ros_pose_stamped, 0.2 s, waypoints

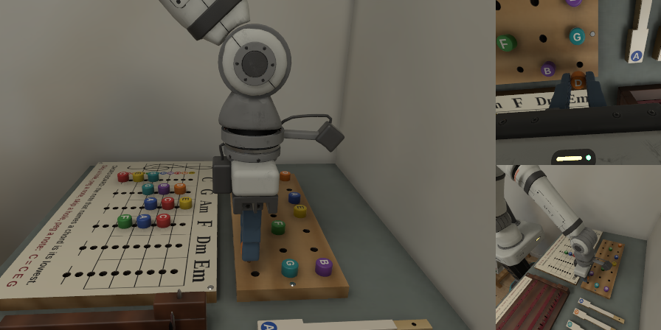R 607 -47 44, 0 0 -100, 0 -100 0, 21. Camera 571 -434 305, 8 93 -37, 100 -7 2
pose: {position: {x: 0.6072, y: -0.0469, z: 0.0444}, orientation: {x: 1.000, y: 0.000, z: -0.001, w: 0.001}}
gripper: {position: 0.0206}

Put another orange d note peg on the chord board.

pose: {position: {x: 0.5673, y: -0.0351, z: 0.0541}, orientation: {x: 1.000, y: 0.000, z: -0.001, w: 0.001}}
gripper: {position: 0.0116}
